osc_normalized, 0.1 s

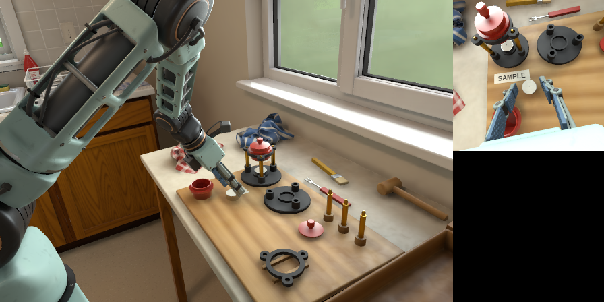R 556 114 57, 49 -7 -87, -16 -99 0, 57. Camera 37 -474 529, 60 68 -42, 73 -68 -8

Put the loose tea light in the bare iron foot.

[0.001, 0.006, -0.019, 0.000, 0.000, 0.000, 0.28]
